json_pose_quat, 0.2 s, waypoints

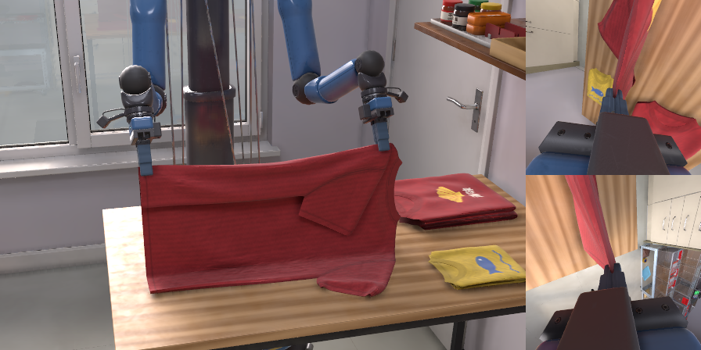R 583 -314 276, 50 0 -86, 86 -1 50, 4. L 586 305 277, 50 0 -86, -86 1 -50, 4. Base. Camera 2189 -512 944, -88 27 -39, 29 96 1
{"right": {"position": [0.583, -0.314, 0.276], "rotation": [0.185, 0.685, 0.680, 0.184], "gripper": 0.004}, "left": {"position": [0.586, 0.305, 0.277], "rotation": [0.185, -0.680, 0.685, -0.184], "gripper": 0.004}, "base": [0.000, 0.000, 0.000]}

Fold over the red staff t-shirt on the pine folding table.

{"right": {"position": [0.555, -0.314, 0.249], "rotation": [0.167, 0.690, 0.685, 0.165], "gripper": 0.001}, "left": {"position": [0.558, 0.306, 0.250], "rotation": [0.165, -0.685, 0.690, -0.166], "gripper": 0.000}}
